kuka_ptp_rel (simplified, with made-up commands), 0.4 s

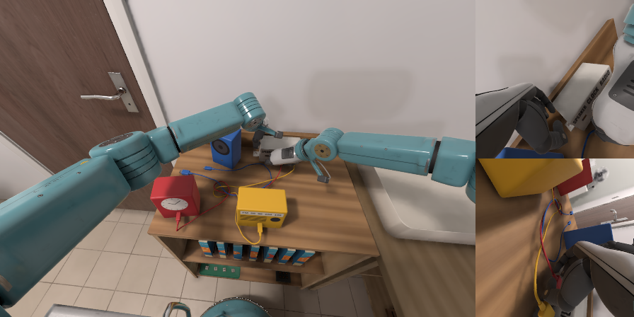R joints 88 31 -109 81 86 -24 -47, 592 -102 26, 47 -8 -88, 3 100 -8, 6, tips 18 32 107, 18 62 108, 6 44 74. L joints 76 3 -73 61 38 -65 45, 635 -21 86, 0 0 -100, -97 25 0, 10, tips 17 -29 106, 18 -65 108, 6 -43 74. Torso joints 290. Base. Head 6 49. Camera 152 8 542, 66 7 -75, 10 -100 0

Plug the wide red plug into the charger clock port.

R: PTP_REL {A1 1.43, A2 1.10, A3 -0.04, A4 2.48, A5 -1.50, A6 -0.87, A7 2.38}
R: GRIP(5.3)
L: PTP_REL {A1 -0.01, A2 0.04, A3 -0.01, A4 0.13, A5 -0.03, A6 -0.05, A7 0.06}
L: GRIP(10.0)
